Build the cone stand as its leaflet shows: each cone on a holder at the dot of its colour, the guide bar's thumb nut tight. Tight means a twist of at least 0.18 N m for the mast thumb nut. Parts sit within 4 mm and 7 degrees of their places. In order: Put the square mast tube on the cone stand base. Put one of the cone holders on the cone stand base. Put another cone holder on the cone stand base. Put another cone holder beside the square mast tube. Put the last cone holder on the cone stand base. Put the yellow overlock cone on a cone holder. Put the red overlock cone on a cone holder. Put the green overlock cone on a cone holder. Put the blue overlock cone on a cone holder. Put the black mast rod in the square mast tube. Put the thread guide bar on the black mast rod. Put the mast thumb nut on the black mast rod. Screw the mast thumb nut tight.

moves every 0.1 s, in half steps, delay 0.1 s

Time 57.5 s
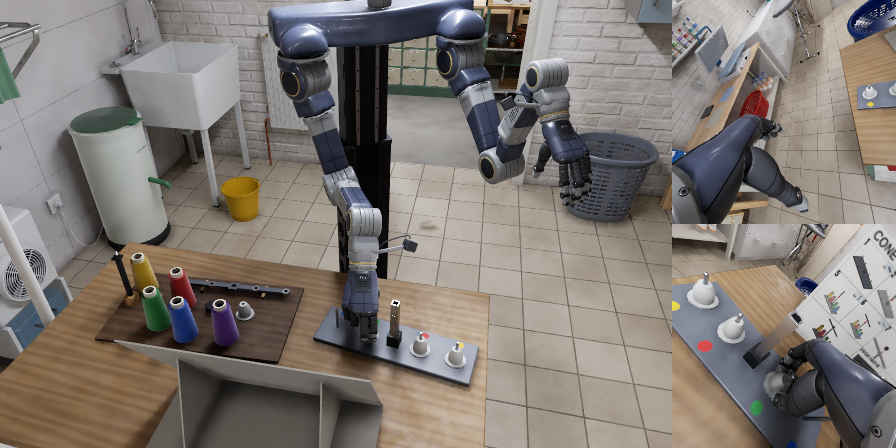C534 R514712451500600500492500400026t514526624i524567625m506566625r490543556l478541551e500679552 L615647491500600500474500596096t515512623i521394624m504394625r487393622l472396602e605664550

R499498502t500493500i500508500m500509500r500498503l500500503
Ri500507500r500499503l500499503
Rt501496500r500498507l501498506
Rt501498500r500500504l500499503
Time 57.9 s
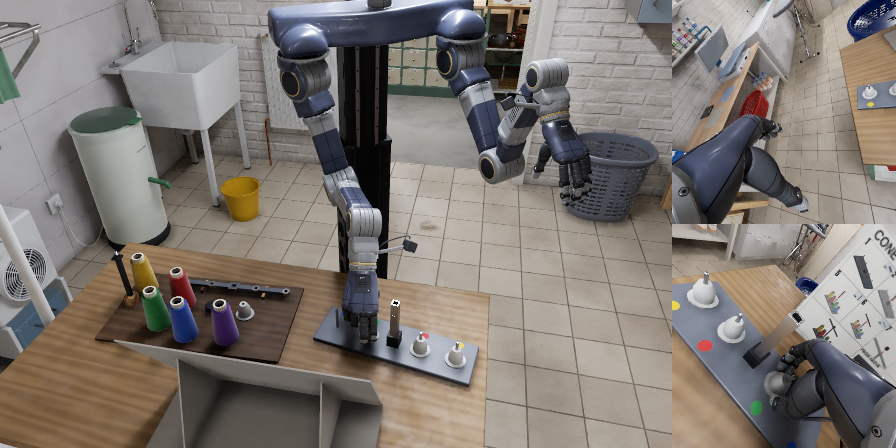C534 R514712451500600500492500400040t514520624i524574625m506575625r490542558l478541553e500679552 L615647491500600500474500596096t515512623i521394624m504394625r487393622l472396602e605664550

R499484502r500500502l500500503
R499462502r500500502l500500502
R489442505500508500500
R471430509500520500500r500500502
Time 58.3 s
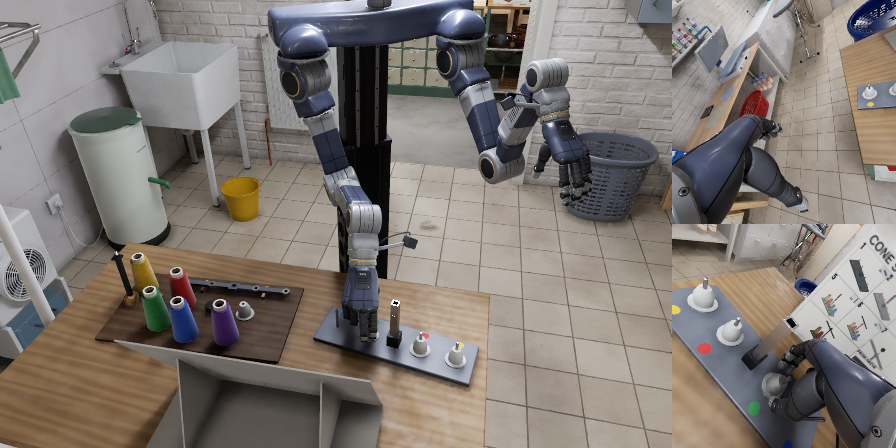C534 R514708451500600500492500400043t515518624i524576625m506576625r490541563l478540557e501679551 L615647491500600500474500596096t515512623i521394624m504394625r487393622l472396602e605664550

R449440515500528500500r500500502l501500501
R429466520502532501500
R416486523502536501500r500499501
R414494524500536500500r500499501
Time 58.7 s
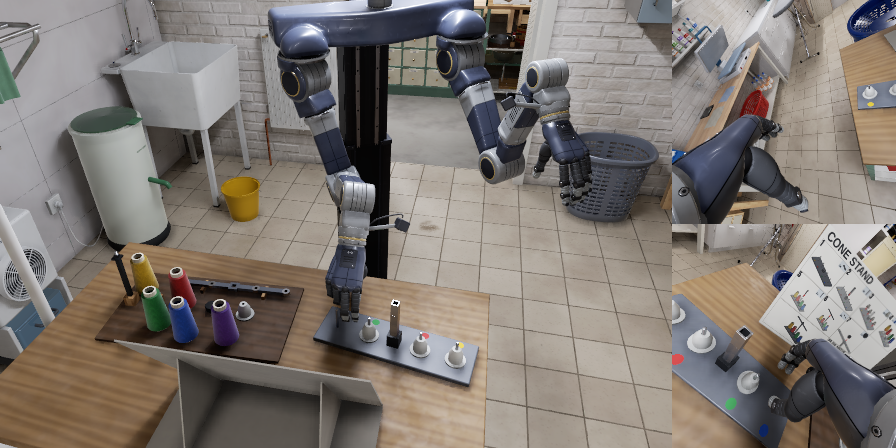C534 R504697454500600500473500404043t515518624i524576625m506576625r490541565l479540559e502678550 L615647491500600500474500596096t515512623i521394624m504394625r487393622l472396602e605664550

R414498524500536500500
R414500524500536500500
R414498524500536500500
R414498524502536501500
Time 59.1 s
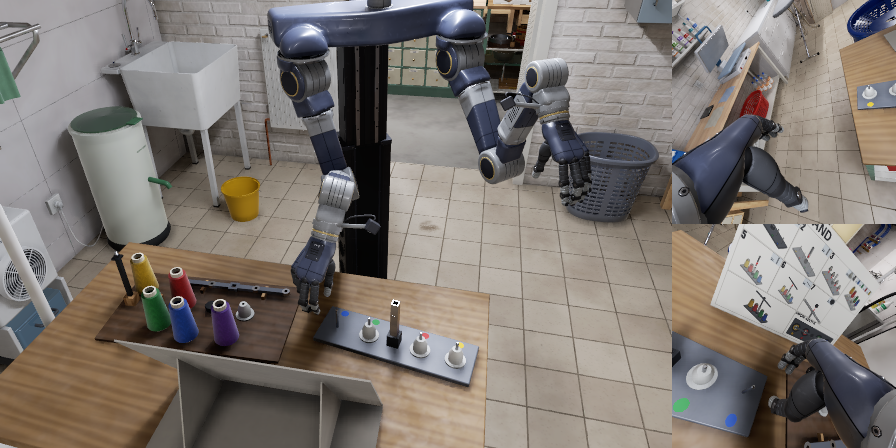C534 R485696459500600500448500415043t515518624i524576625m506576625r490540566l479540559e498679552 L615647491500600500474500596096t515512623i521394624m504394625r487393622l472396602e605664550

R414498524502536501500e502498494
R414500524500536500500e503498492
R415500525500536500500e501498488
R415502525500534500500e501496486
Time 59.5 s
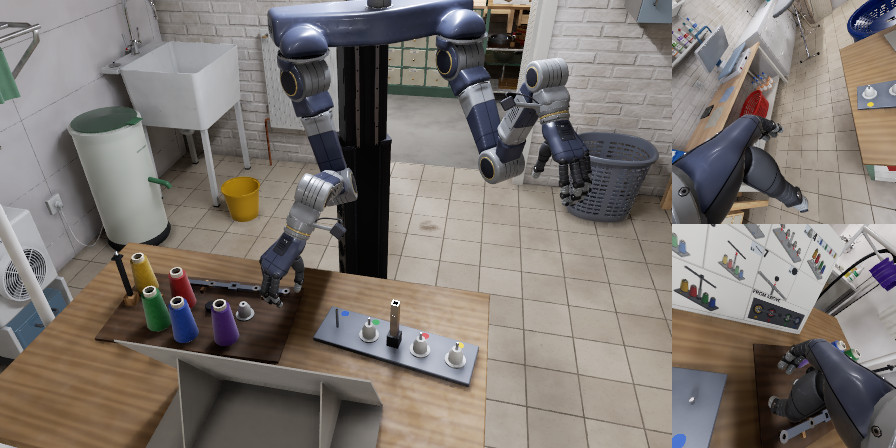C534 R466696464500600500426500432043t515518624i524576625m506576625r490540566l479540559e498680551 L615647491500600500473500596096t515512623i521394624m504394625r487393622l472396602e605664550

R414506524499534502500
R416512523500536503500
R430522521502530501500
R451532514500518500500
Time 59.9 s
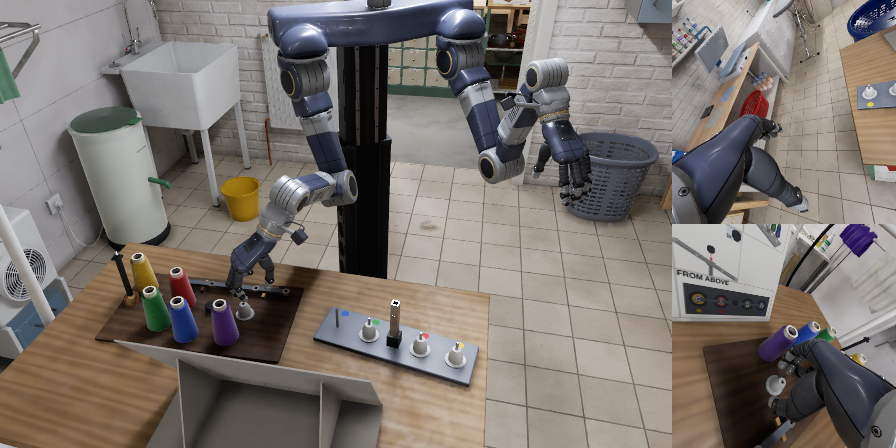C534 R448697469500600500411500454043t515518624i524576625m506576625r490540566l479540559e497679548 L615647491500600500473500596096t515512623i521394624m504394625r487393622l472396602e605664550

R471526509499510502500
hold
hold
R502500501
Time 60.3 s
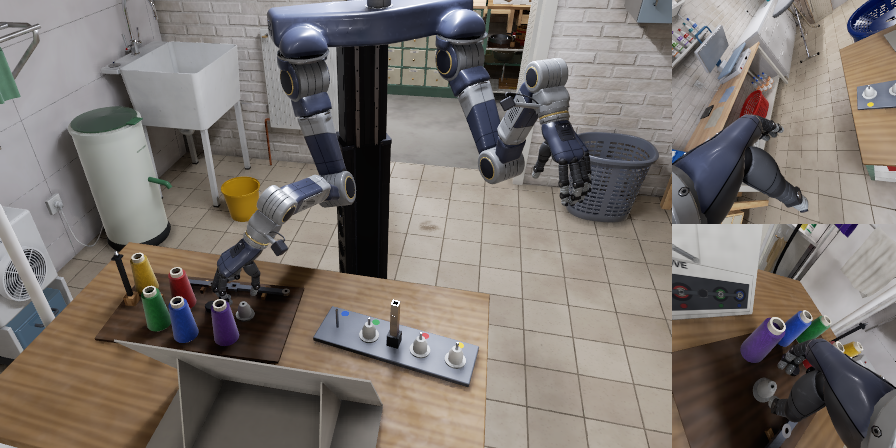C534 R440702471500600500407500463043t515518624i524576625m506576625r490540566l479540559e496679548 L615647491500600500474500596096t515512623i521394624m504394625r487393622l472396602e605664550

hold
R499502502
R499514502
R500530503501498498500
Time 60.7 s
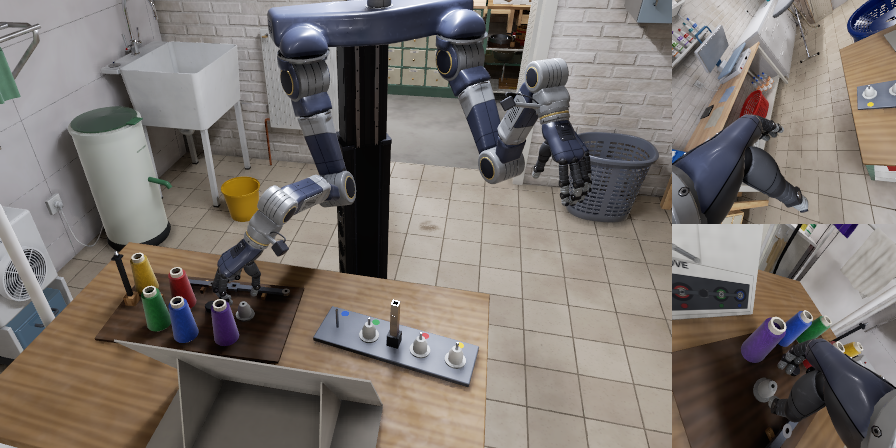C534 R441703471499600500407499463043t515518624i524576625m506576625r490540566l479540559e496679548 L615647491500600500474500596096t515512623i521394624m504394625r487393622l472396602e605664550

R500538503
R500538503498500499500t500505500i500495500m500495500
R502532501
R499520502i500495500m500495500
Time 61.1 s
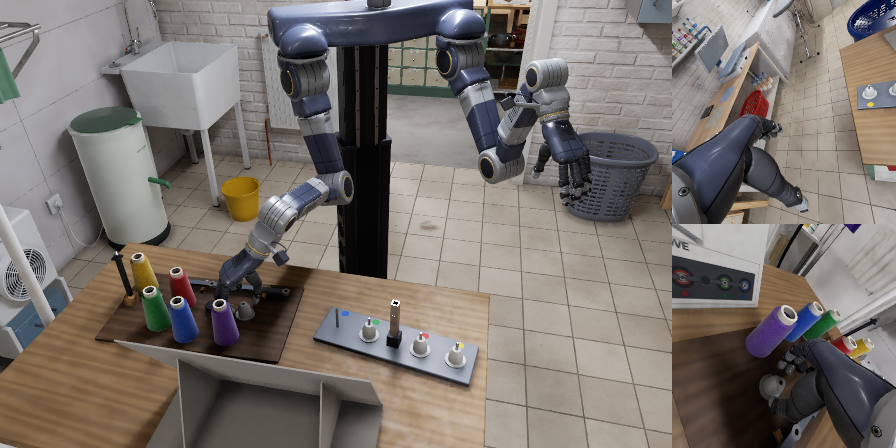C534 R441710471500600500407500462041t515519624i524575625m506575625r490540566l479540559e494680552 L615647491500600500474500596096t515512623i521394624m504394625r487393622l472396602e605664550

R499510502t500504500i500495500m500495500
Ri500495500m500495500
Rt500504500i500495500m500495500
Rt500504500i500495500m500495500
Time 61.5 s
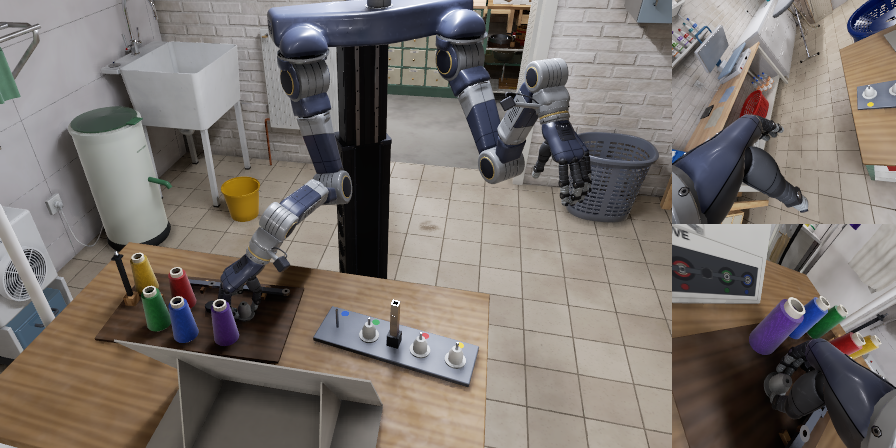C534 R441713471500600500407500462029t515524624i524568625m506568625r490540566l479540559e493681553 L615647491500600500474500596096t515512623i521394624m504394625r487393622l472396602e605664550

Rt500504500i500495500m500495500
Rt500501500i500499500m500499500
Rt500505499i499499500m500498499r500500499
Rt501510498i499497499m500496498r500500497l500500498
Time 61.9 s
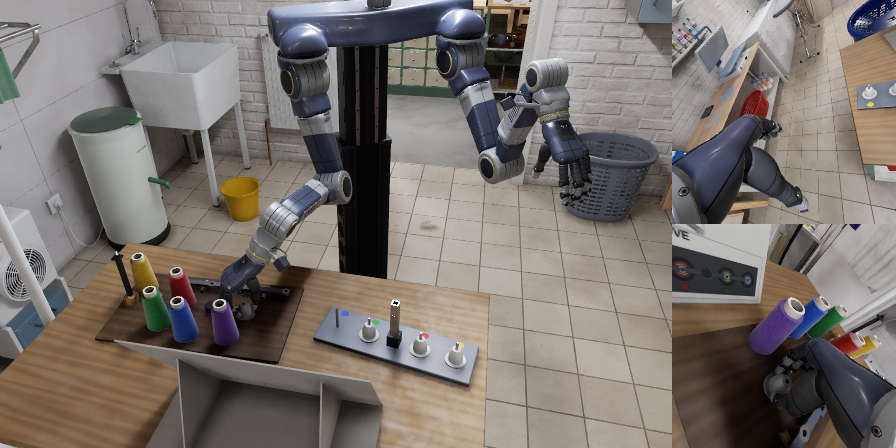C534 R441713471500600500407500462025t515525625i524564626m506565626r490540566l479540559e493681553 L615647491500600500474500596096t515512623i521394624m504394625r487393622l472396602e605664550

R500494503t501513496i499495498m500495497
R500476503t501512497r500500497l501500497
R507458500500496500500t500512497i499493498m500493498r500500497
R525452496500482500500r500500497l501500498
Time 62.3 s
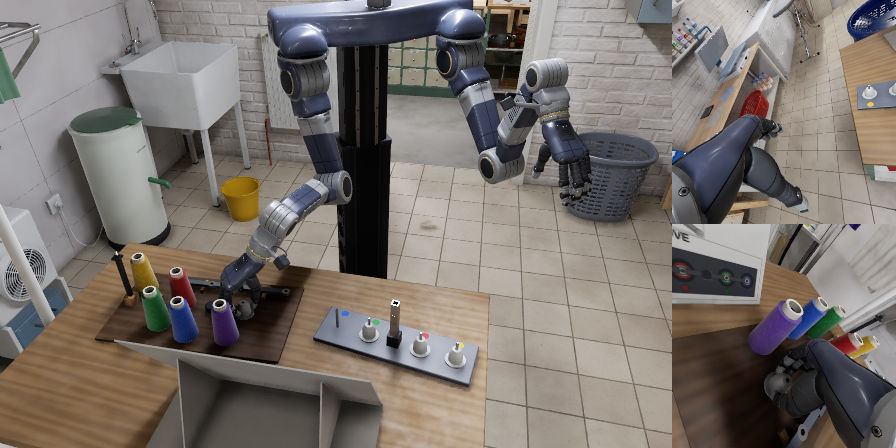C534 R441711471500600500407500462023t516527624i524564625m506565625r490540563l479540557e494681552 L615647491500600500473500596096t515512623i521394624m504394625r487393622l472396602e605664550

R545454493500470500500r500500497l500500498
R559466491500468500500
R565476488500466500500t501512497r500501497l500500498
R567482487500466500500
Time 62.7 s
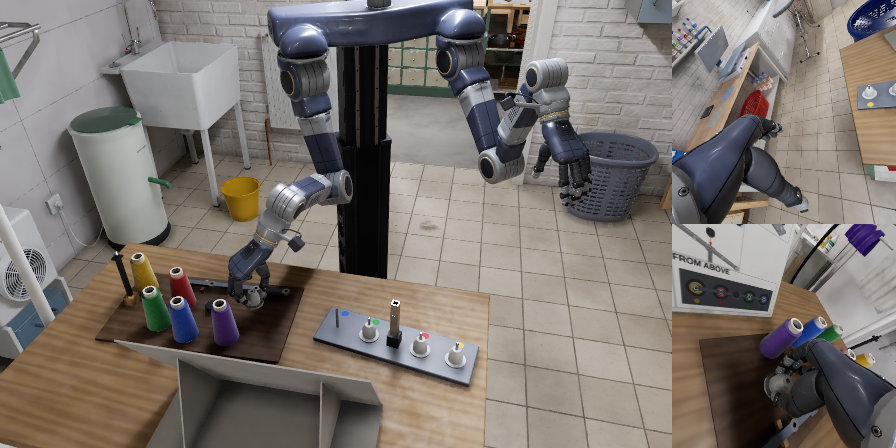C534 R450702469500600500416500446023t515527624i524563625m507565626r490540560l479540554e494681553 L615647491500600500473500596096t515512623i521394624m504394625r487393622l472396602e605664550

R568484485500466500500r500501498l500501498
R569484486500466500500
R568484488498466499500
R568484488500468497500r499501499l500501499
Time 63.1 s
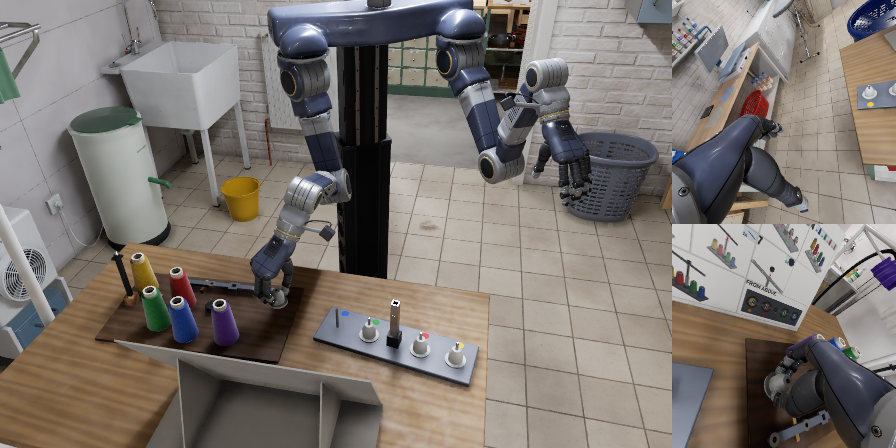C534 R464699465499600500433500426023t515527624i524563625m507565626r490541557l479541552e494681555 L615647491500600500473500596096t515512623i521394624m504394625r487393622l472396602e605664550

R567484487500468500500
R568484485500466500500
R568486488500466500500t502512497r500502499
R568490488500466500500e519494491
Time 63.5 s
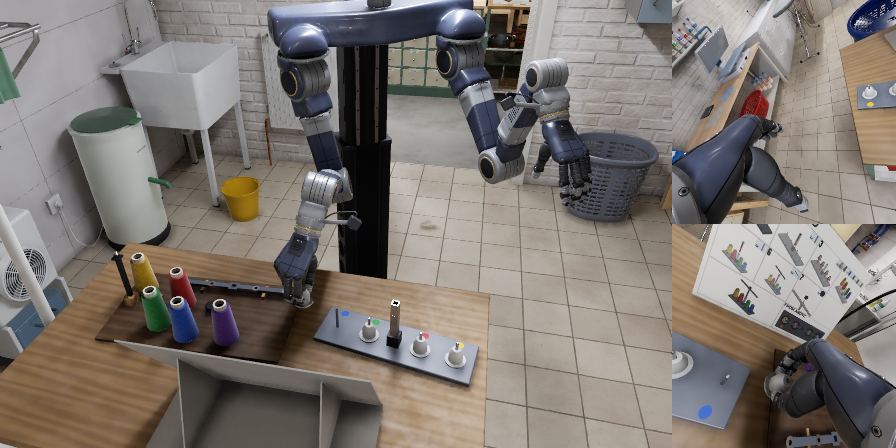C534 R480695462500600500453500412023t515527624i524563625m507565626r490542557l478542551e495681554 L615647491500600500473500596096t515512623i521394624m504394625r487393622l472396602e605664550

R565494488500468497500
R554504490500476497500
R540512492500484500500
R521508498
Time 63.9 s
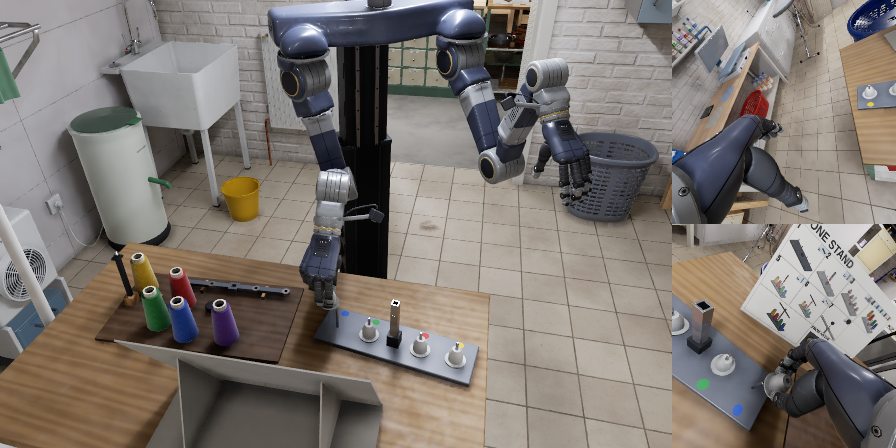C534 R493695459500600501474501403023t516527624i524563625m507564626r490543556l478542551e498680553 L615647491500600500473500596096t515512623i521394624m504394625r487393622l472396602e605664550

hold
hold
R497498500
hold
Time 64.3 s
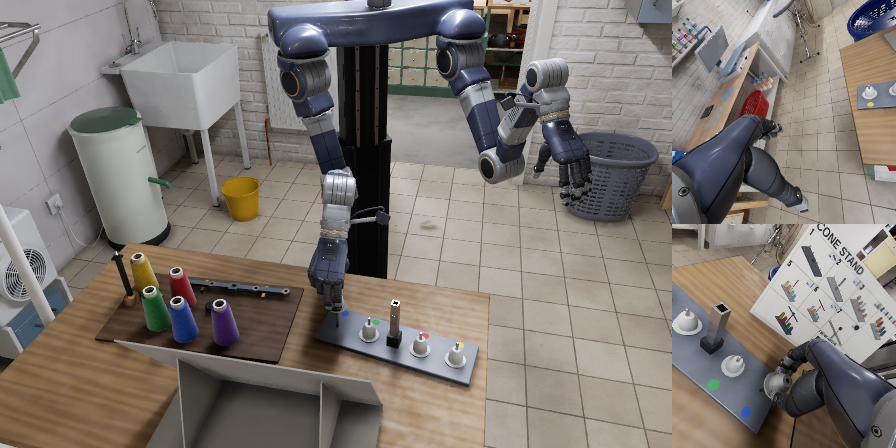C534 R496696458500600501478500403023t516527624i524563625m507564626r490543556l478542551e498680553 L615647491500600500474500596096t515512623i521394624m504394625r487393622l472396602e605664550

R499500502
R499502502
R497504500t500512497i500495499m499493497
R497506500
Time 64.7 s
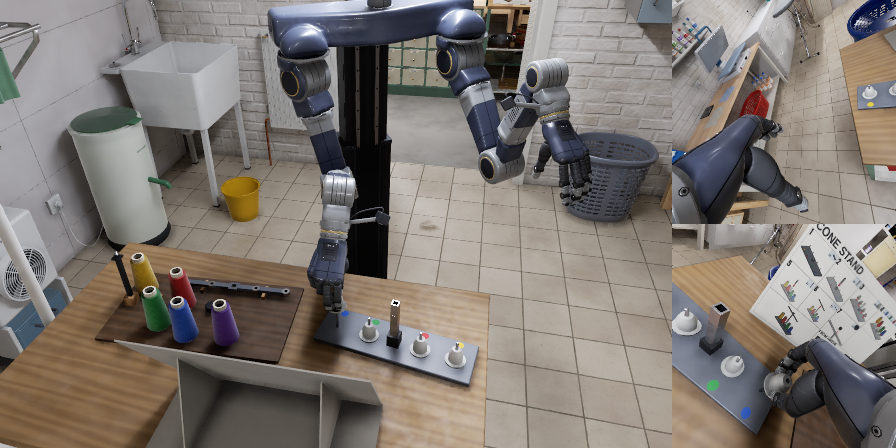C534 R496696458500600500477500403023t516527624i524563625m507564626r490543556l478542551e498680553 L615647491500600500473500596096t515512623i521394624m504394625r487393622l472396602e605664550

R499508502
R499508502
R499506502
R499506502
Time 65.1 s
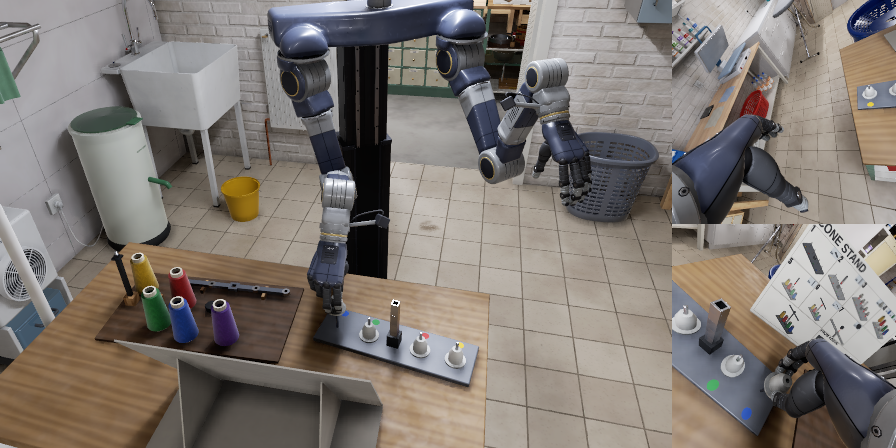C534 R496698458500600501477500403022t515527624i524563625m506564625r490543556l478542551e497680554 L615647491500600500473500596096t515512623i521394624m504394625r487393622l472396602e605664550

R499508502
R499508502
R498510503
R498514503
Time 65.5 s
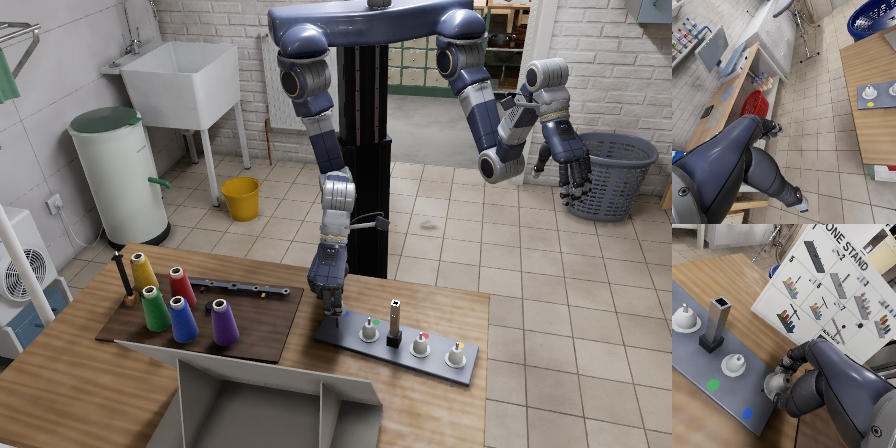C534 R496699458500600500477500403022t515526624i524563625m506564625r490543556l478542551e497680554 L615647491500600500474500596096t515512623i521394624m504394625r487393622l472396602e605664550

R499512502
R499510502
R499508502
R499508502
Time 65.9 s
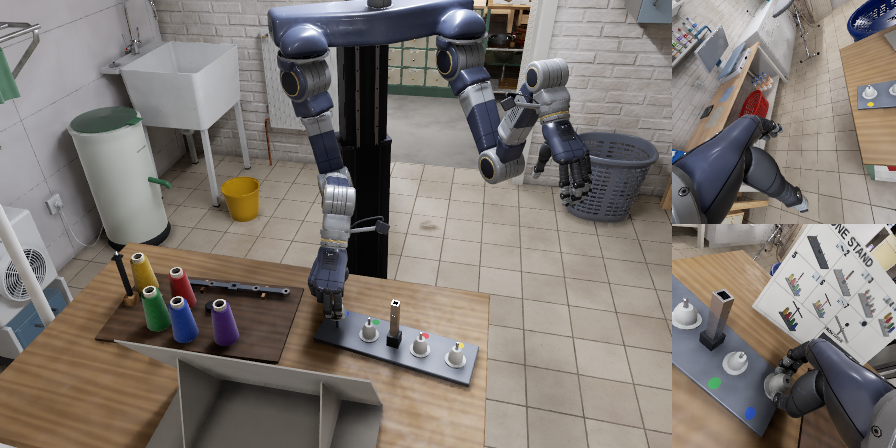C534 R496702458500600501477501403022t515526624i524563625m506564625r490543556l478542551e496681555 L615647491500600500473500596096t515512623i521394624m504394625r487393622l472396602e605664550

R499510502
R499510502
R499510502
R499510502
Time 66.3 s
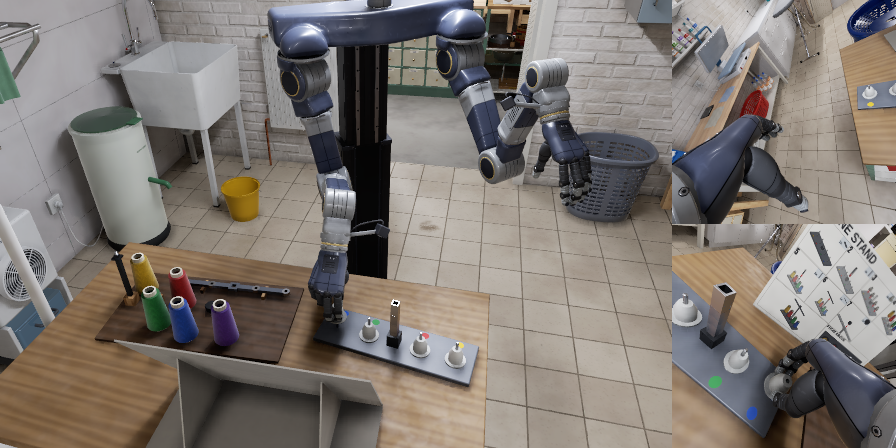C534 R496704458500600501477501403022t515526624i524563625m506564625r490543556l478542551e495681556 L615647491500600500473500596096t515512623i521394624m504394625r487393622l472396602e605664550

R499510502
R499510502
R499510502
R499510502
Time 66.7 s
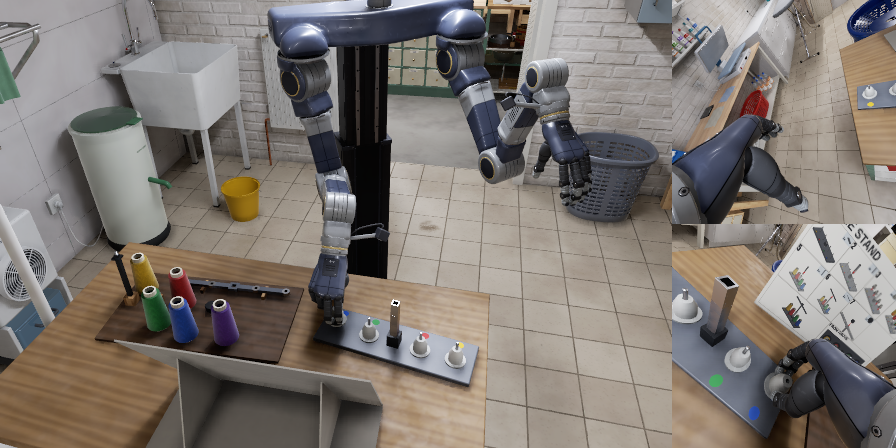C534 R496707458500600500477500403022t515526624i524563625m506564625r490543556l478542551e494681557 L615647491500600500474500596096t515512623i521394624m504394625r487393622l472396602e605664550

R499510502
R497510500
R497508500
R499508502
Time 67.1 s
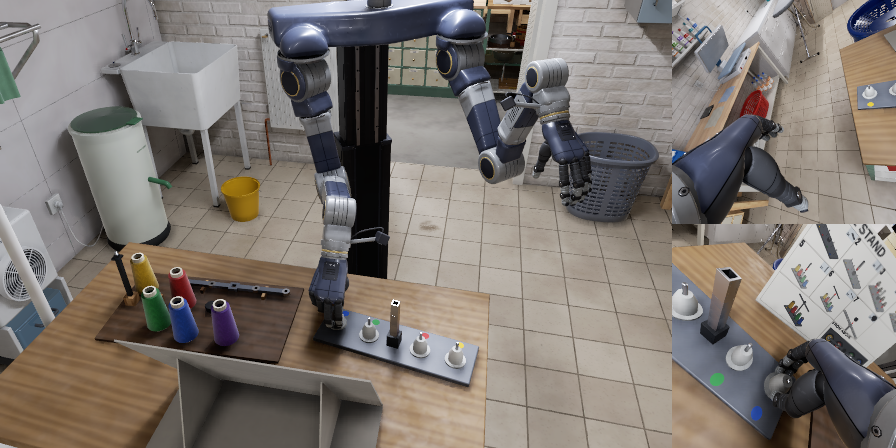C534 R496709458500600501477501403023t515526624i524563625m506564625r490543556l478542551e494681557 L615647491500600500473500596096t515512623i521394624m504394625r487393622l472396602e605664550

R499510502
R499512502
R499510502t501509498i499496499m500496499
R499504502498498499500t500503500i500499500m500499500
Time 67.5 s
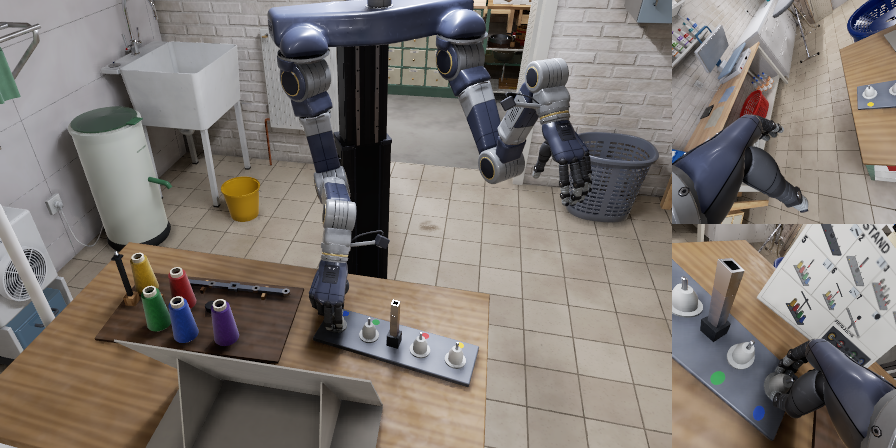C534 R496711458500600501477501403023t515526624i524563625m506564625r490543556l478542551e493682558 L615647491500600500473500596096t515512623i521394624m504394625r487393622l472396602e605664550

Rt500499500i500501500m500501500
Rt500498500i500502500m500502500
Rt500497500i500504500m500503500
Rt500496500i500506500m500505500
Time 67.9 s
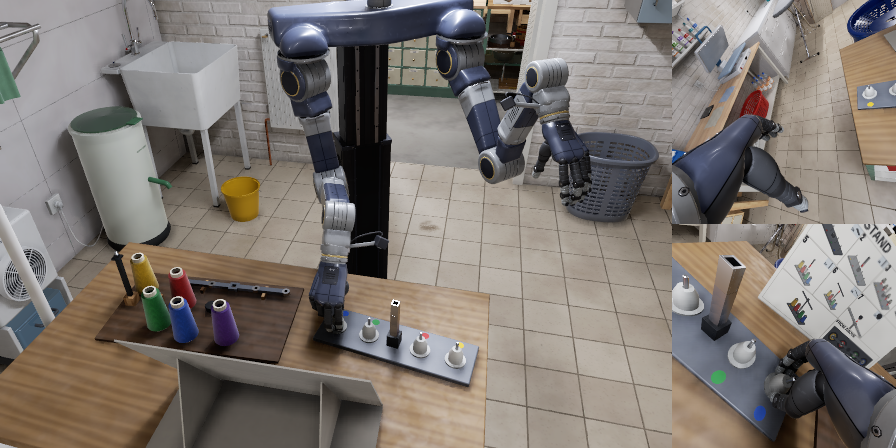C534 R496712458500600500478500402026t515524625i524564626m506566625r490543556l478542551e492682559 L615647491500600500474500596096t515512623i521394624m504394625r487393622l472396602e605664550

Rt500492500i500511500m500510500r500500503l500499504
Rt500495500r500498506l500499503
Rr500499504l501498506
R499498502t500502500i499500500m500499500r500498505
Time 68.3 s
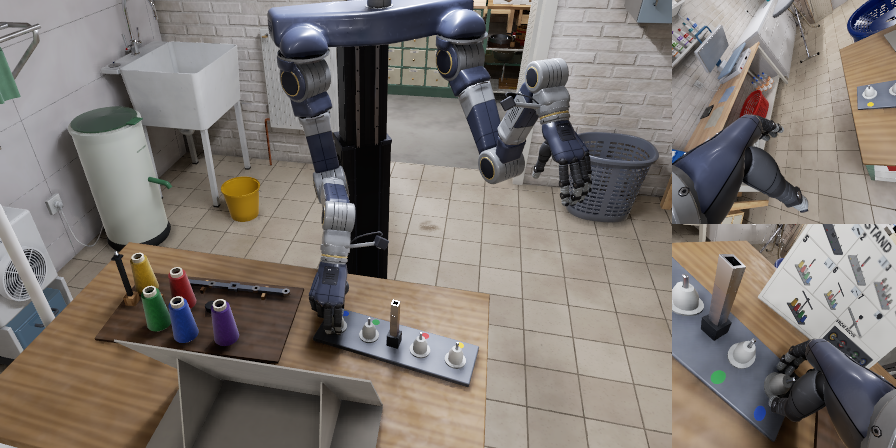C534 R496712458500600500478500402042t515517625i524575626m506575626r490542559l478541554e492682559 L615647491500600500474500596096t515512623i521394624m504394625r487393622l472396602e605664550

R499482502t500494500i499506500m500506500r500499504l500500503
R499458502r500498503l500500502
R483440507500508500500i500506500m500506500r500500502
R455430514500520500500r500500502
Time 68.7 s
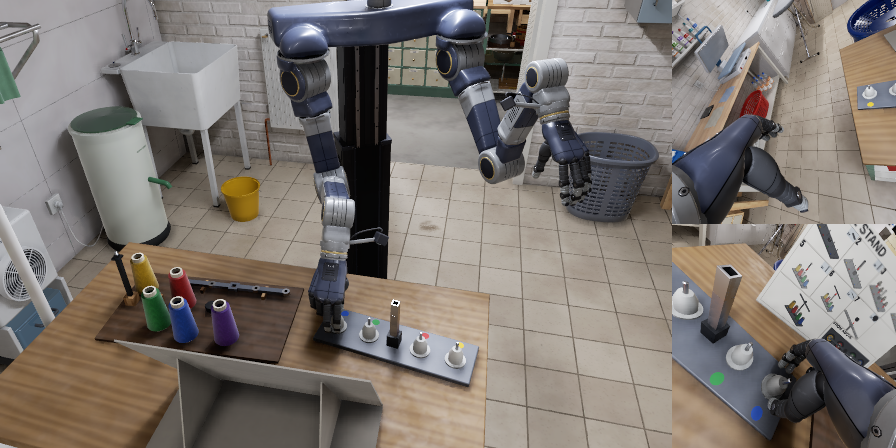C534 R496708458500600500478500402052t515514625i523580626m506580626r490540564l478540558e493681558 L615647491500600500474500596096t515512623i521394624m504394625r487393622l472396602e605664550

R428438522500530500500l501500501
R407458529502536501500
R398474532502536501500
R398478532500536500500
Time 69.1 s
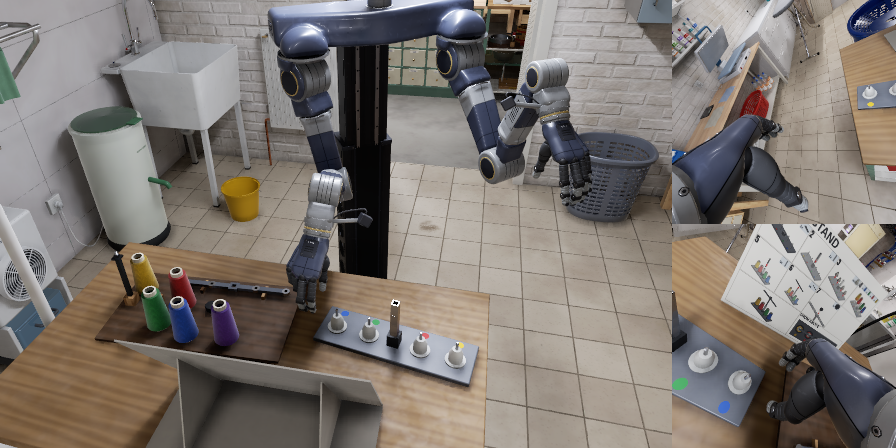C534 R482695462500600500459500409056t515511625i524582626m506582626r490540566l479539559e495681555 L615647491500600500474500596096t515512623i521394624m504394625r487393622l472396602e605664550

R398478532500538500500e508496486
R398478532500538500500
R398476532500538500500
R397476534502538501500
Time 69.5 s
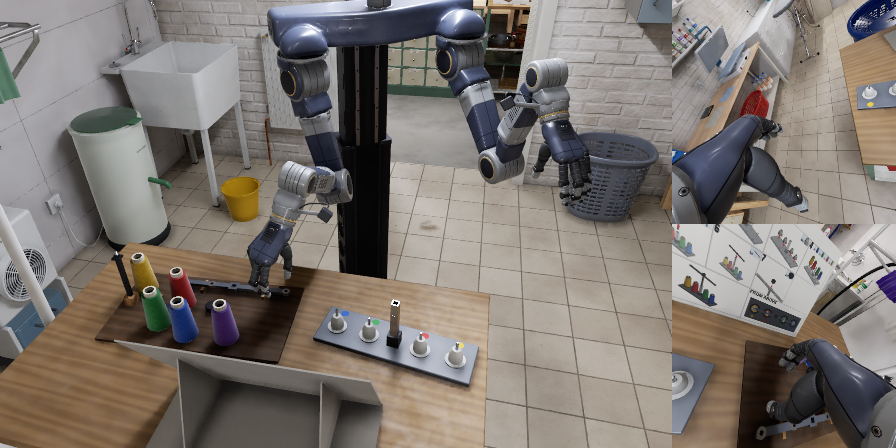C534 R460691469501600500435500424056t515511625i524582626m506582626r490540566l479539560e495681553 L615647491500600500474500596096t515512623i521394624m504394625r487393622l472396602e605664550

R398476532502538501500
R396478531500538500500
R398478532500536500500
R398476532500536503500
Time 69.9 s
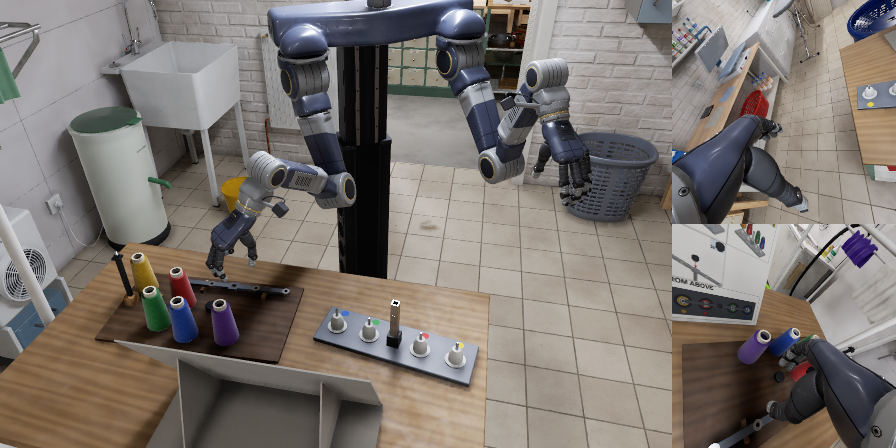C534 R437686476501600500416501446056t515511625i524582626m506582626r490540566l479539560e496678543 L615647491500600500473500596096t515512623i521394624m504394625r487393622l472396602e605664550

R398476532500538503500
R398476532499538502500
R398478532500538500500
R398478532502538501500
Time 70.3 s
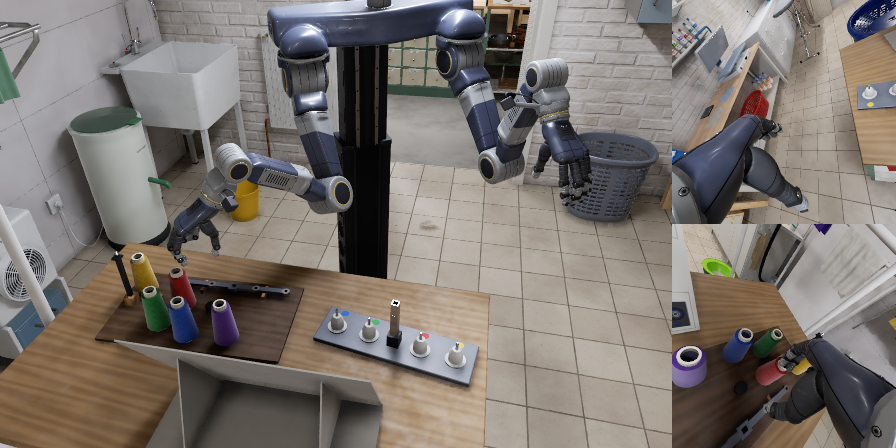C534 R415681483501600500404501471056t515511625i524582626m506582626r490540566l479539560e492672529 L615647491500600500473500596096t515512623i521394624m504394625r487393622l472396602e605664550

R398478532500536503500
R398480532500536503500
R398494532499538502500
R400510532499538502500
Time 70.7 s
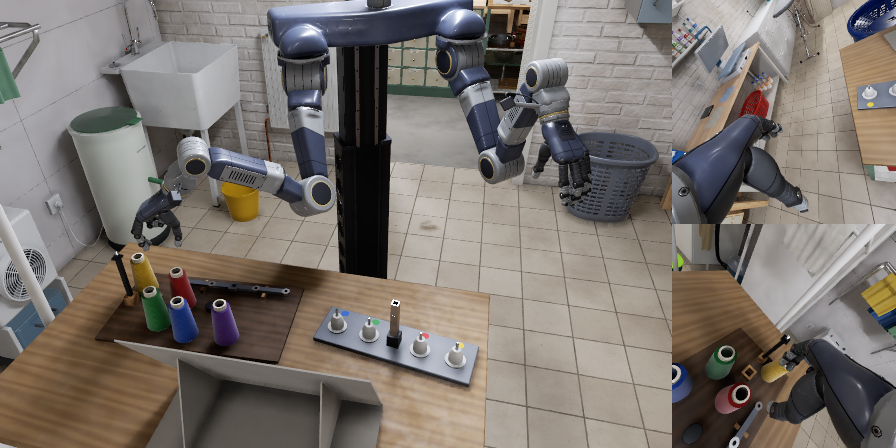C534 R392676490501600501400501499056t515511625i524582626m506582626r490540566l479539560e480664516 L615647491500600500474500596096t515512623i521394624m504394625r487393622l472396602e605664550

R422526525499528502500
R454542516500514503500
R483536507e496506505
R498516503
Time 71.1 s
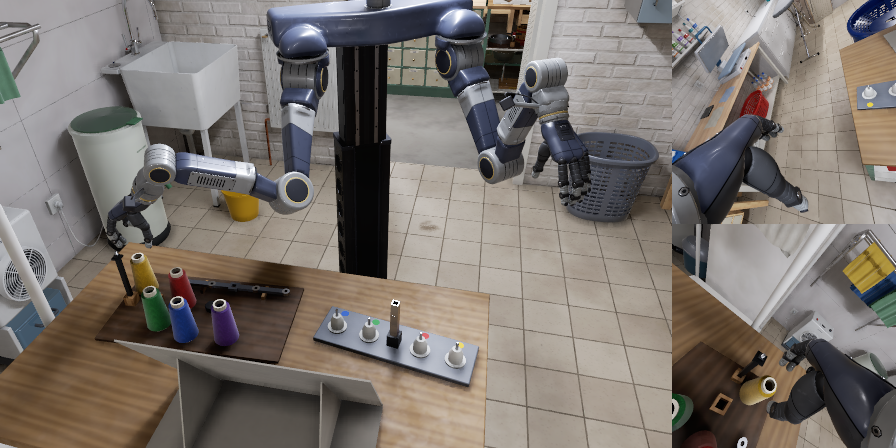C534 R375682495501600500402501520056t515511625i524582626m506582626r490540566l479539560e470660513 L614647491500600500474500596096t515512623i521394624m504394625r487393622l472396602e605664550

R503500500499500502500
hold
hold
R500500503
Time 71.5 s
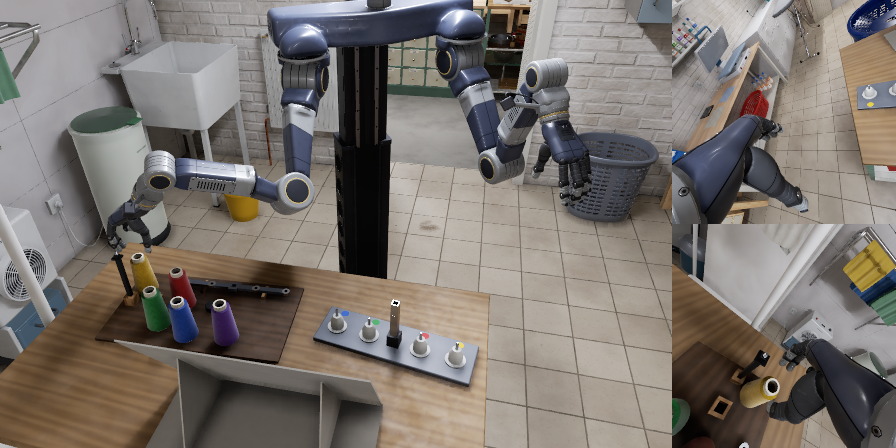C534 R375684495500600500402500520056t515511625i524582626m506582626r490540566l479539560e470660513 L615647491500600500473500596096t515512623i521394624m504394625r487393622l472396602e605664550

R500504503
R502516504
R503532502
R503542502
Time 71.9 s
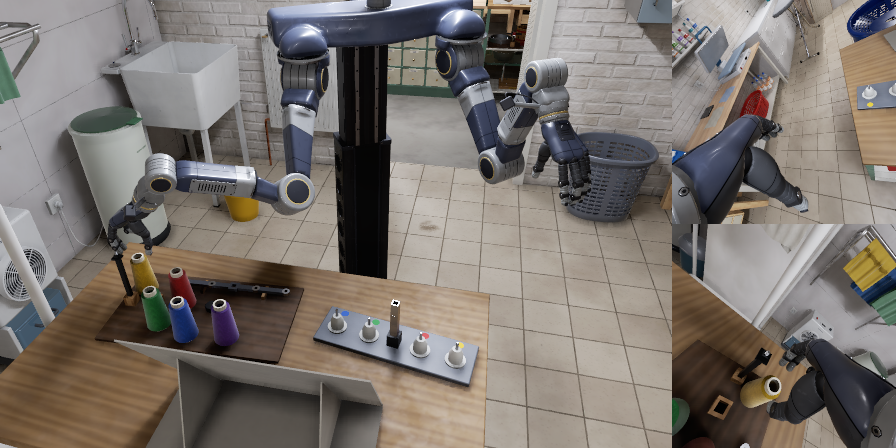C534 R375687496500600500402500520056t515511625i524582626m506582626r490540566l479539560e471661513 L615647491500600500474500596096t515512623i521394624m504394625r487393622l472396602e605664550

R502542504t500505500i500495500m500495500
R500534503
R502524501t500505500i500495500m500495500
R502512501t500504500i500495500m500494500
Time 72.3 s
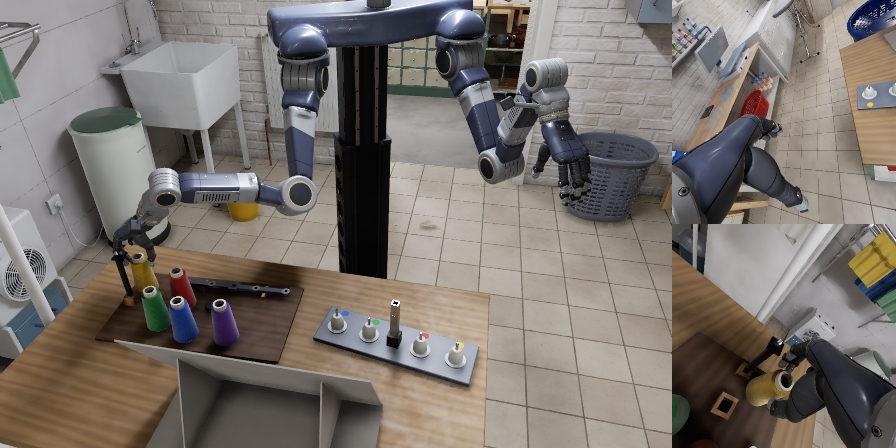C534 R375695495500600500402500520048t515515625i524578626m506578626r490540566l479539560e472664517 L615647491500600500474500596096t515512623i521394624m504394625r487393622l472396602e605664550

R500502503t500504500i500494500m500495500
Rt500504500i500494500m500494500
Rt500504500i500494500m500494500
Rt500499500i500499500m500497500
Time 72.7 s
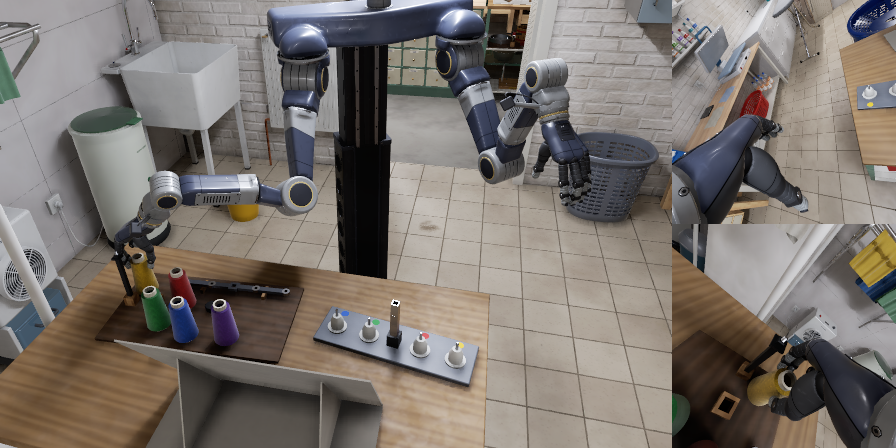C534 R375696495500600500402500520039t515518625i524572626m506572626r490540566l479539560e472665517 L615647491500600500473500596096t515512623i521394624m504394625r487393622l472396602e605664550

Rt500506499i500497499m500498499r500500499
Rt501513498i499495499m500496498r500500497l500500497
Rt501517496i499493498m500494497
Rt501515497r500500497
Rt501516497i499491498m500492498r500500497l501500498
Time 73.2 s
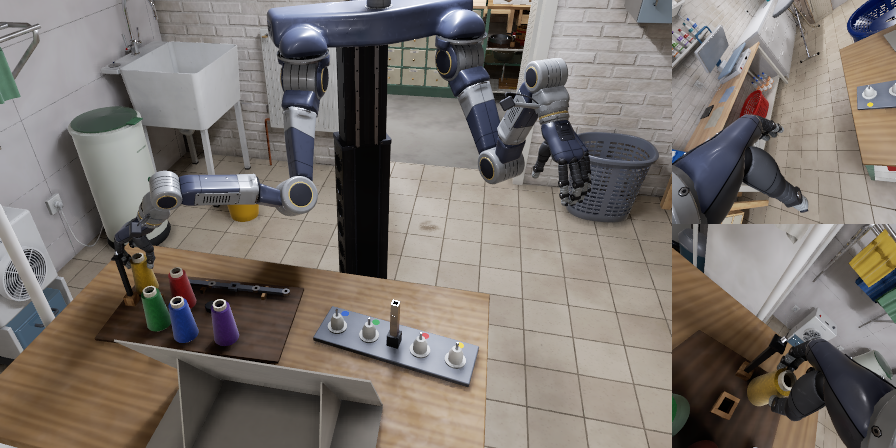C534 R375696495500600500402500520036t515520624i524571626m506571625r490540564l479539557e472665517 L615647491500600500474500596096t515512623i521394624m504394625r487393622l472396602e605664550

Rt501515497r500500497l501501498
R502496504r500500497l501501498
Rr500500497l500500498
hold
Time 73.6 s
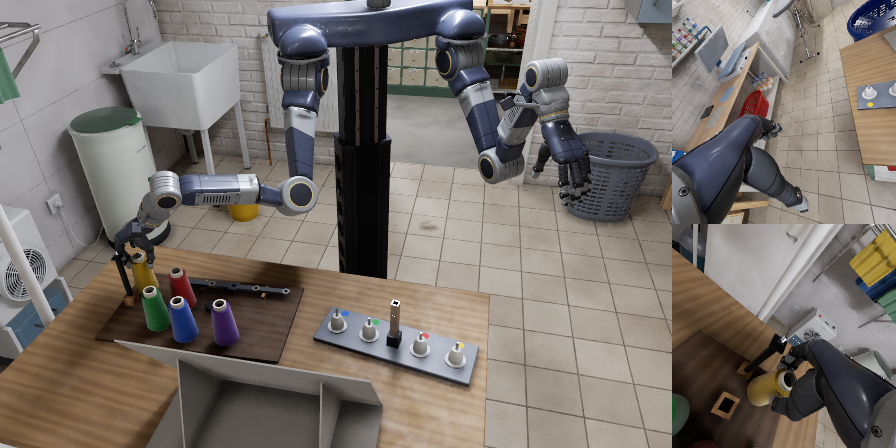C534 R375696496500600500402500520036t515520624i524571625m506571626r490540561l479540555e472665517 L615647491500600500474500596096t515512623i521394624m504394625r487393622l472396602e605664550

Rr500501497l500500498
hold
R502482501
R502460501r499501499l500501499
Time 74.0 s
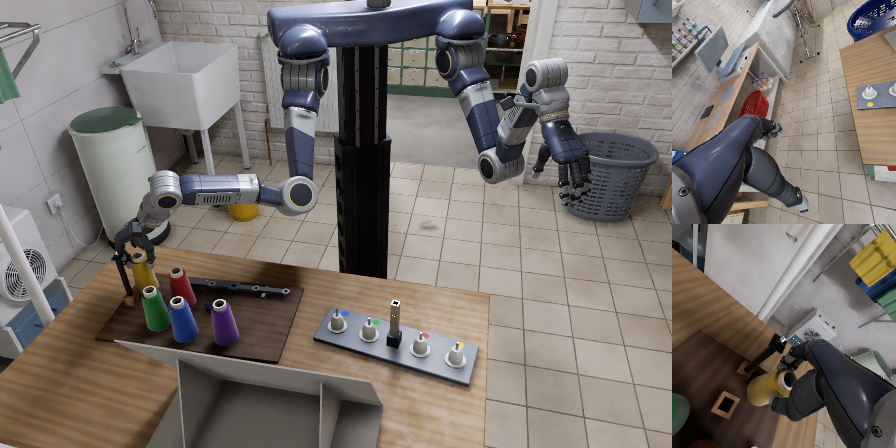C534 R375696496500600500402500520036t515520624i524571625m506571626r490541557l479540552e472665517 L615647491500600500474500596096t515512623i521394624m504394625r487393622l472396602e605664550

R500432503500494500500
R500408503500486500500
R511396498500480500500r500502499l500501499
R527398493500476500500
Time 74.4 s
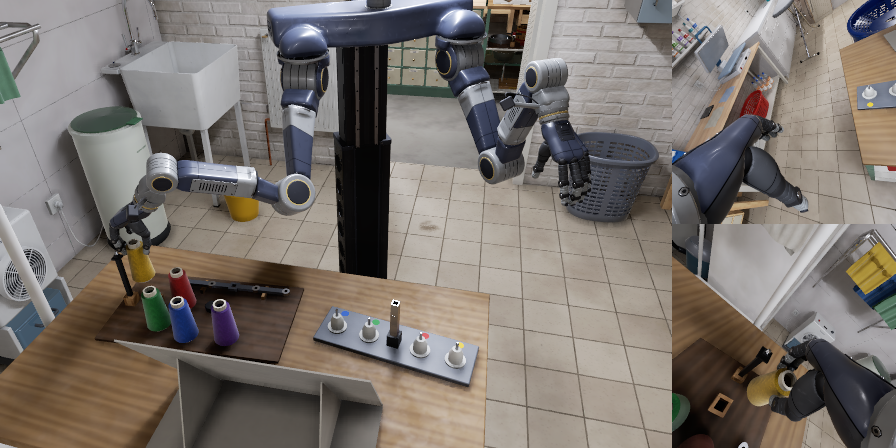C534 R375683495500600500401500515036t515520624i524570625m506571626r490542557l478541552e470661514 L615647491500600500473500596096t515512623i521394624m504394625r487393622l472396602e605664550

R551414488500474500500e519476477
R574434480500474500500
R592456473500474500500
R598474470500474500500
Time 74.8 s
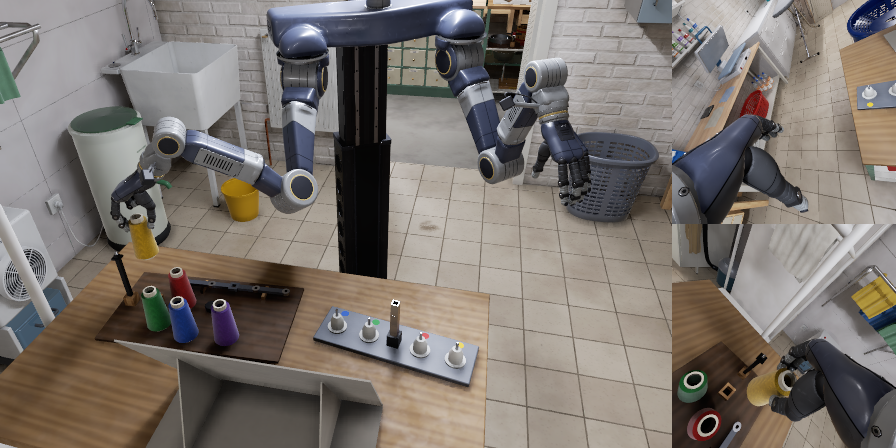C534 R385665492500600500400500497036t515520624i524570625m506571626r490543556l478542551e474656509 L614647491500600500473500596096t515512623i521394624m504394625r487393622l472396602e605664550

R601486470500474497500
R601492470500474497500
R601496470500474500500
R602496468500474500500
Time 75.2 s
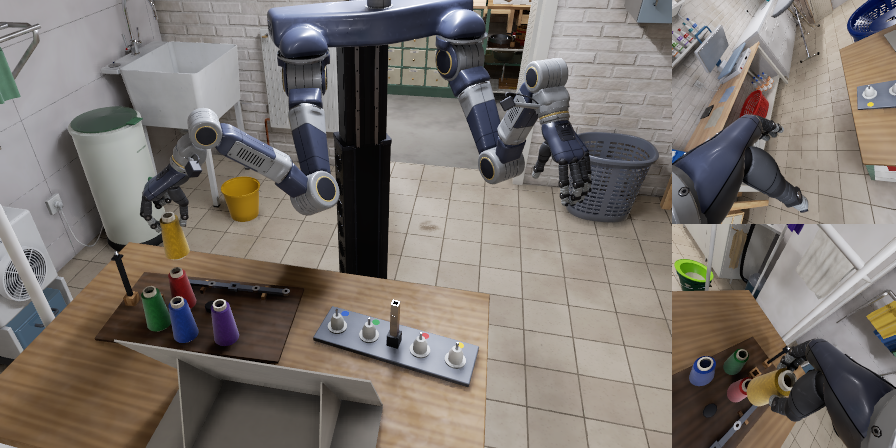C534 R407661485500600500403500477036t515520624i524570625m506571626r490543556l478542551e486660512 L615647491500600500473500596096t515512623i521394624m504394625r487393622l472396602e605664550

R602496468501474498500
R601496467501474498500
R600496468500474497500
R601496470500474497500
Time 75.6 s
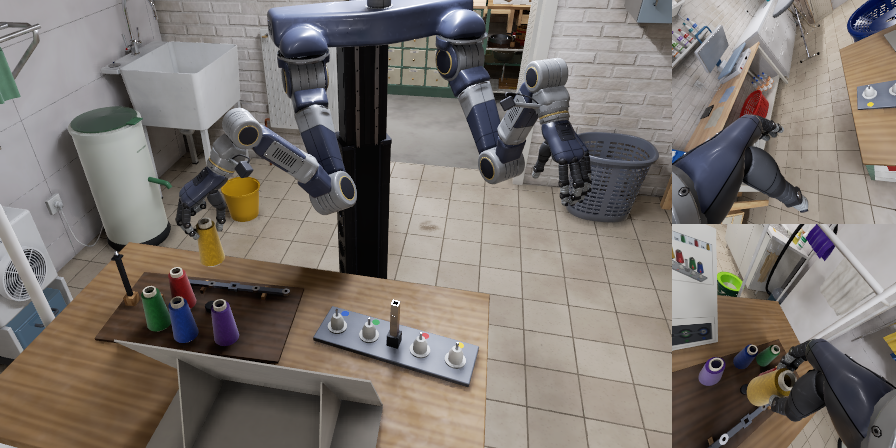C534 R429660477499600500409500458036t515520624i524570625m506571626r490543556l478542551e496664519 L615647491500600500473500596096t515512623i521394624m504394625r487393622l472396602e605664550

R601496470500474500500e541504525
R600496468500474500500
R600496468500474500500
R600496468501474498500
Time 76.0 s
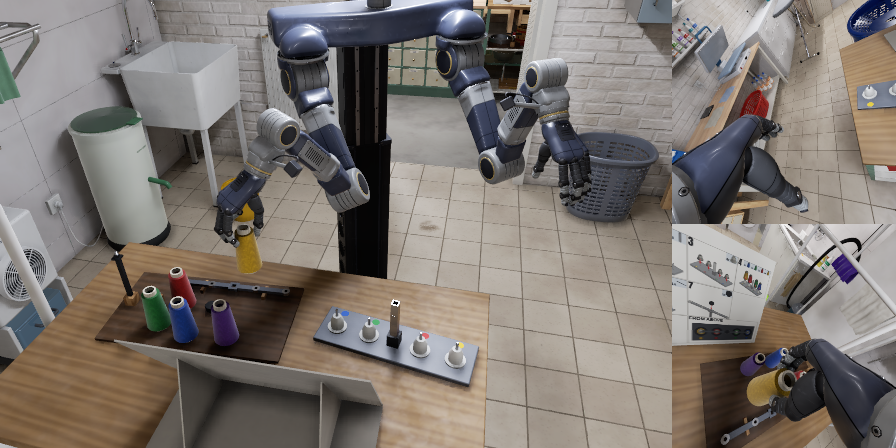C534 R451660469499600500419500441036t515520624i524570625m506571626r490543556l478542551e504666525 L615647491500600500473500596096t515512623i521394624m504394625r487393622l472396602e605664550

R600496468500474497500
R600494468498474499500
R601494470500474500500
R601496470501474498500
